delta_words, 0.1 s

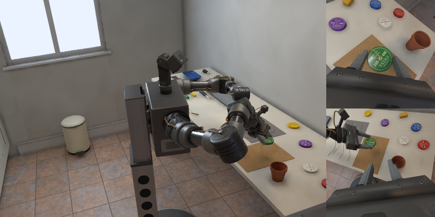R 399 777 1264, 45 74 49, 74 0 -67, 40. L 485 913 1442, 56 71 -43, -61 0 -79, 69. Base. Camera 1019, -3 43 90, 100 7 0

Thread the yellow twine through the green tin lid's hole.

R right 0 L left 12 down 16 away 1 close 14 B500500500
